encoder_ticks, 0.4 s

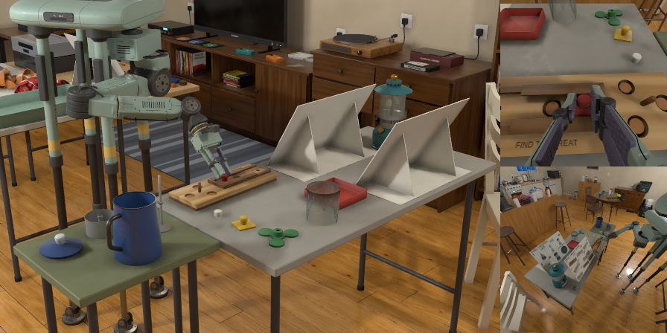R joints 111 92 -98 142 -139 66 75, 602 -280 67, 61 -36 -71, -51 -86 0, 22. Torso joints 620. Base. Camera 1321 -2276 920, -28 89 -37, 95 30 0
3309,3092,931,3667,472,2801,2896,22,620,0,0,2048

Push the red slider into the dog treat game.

3314,3092,931,3666,472,2797,2892,10,620,0,0,2048
